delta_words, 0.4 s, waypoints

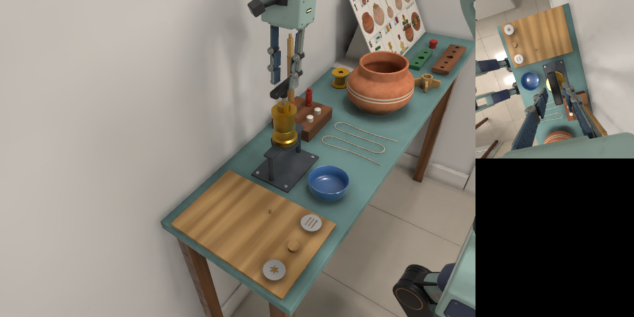R 60 441 742, -7 99 -8, -77 0 63, 37. Base. Camera 724, -7 67 74, 99 11 0

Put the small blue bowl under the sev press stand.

R right 49 up 11 near 29 tipnear 7 cw 5 tipleft 12 close 9
